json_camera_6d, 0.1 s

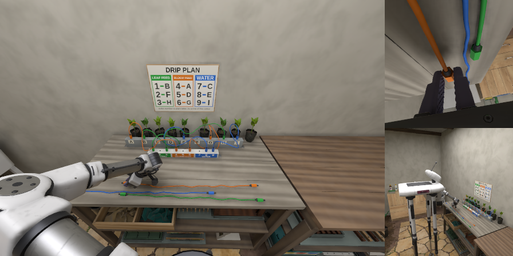R -329 275 651, -71 58 40, -1 56 -83, 15. Base. Head 0 34. Camera 1436, 0 -83 -57
{"arm": {"position": [-0.329, 0.275, 0.651], "rotation": [0.706, 0.592, 0.389, -0.012, 0.558, -0.829], "gripper": 0.015}, "base": [0.000, 0.000, 0.000], "head": [0.001, 0.601]}

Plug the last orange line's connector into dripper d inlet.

{"arm": {"position": [-0.326, 0.267, 0.645], "rotation": [0.706, 0.592, 0.389, -0.010, 0.558, -0.830], "gripper": 0.000}, "base": [0.000, 0.000, 0.000], "head": [0.003, 0.602]}
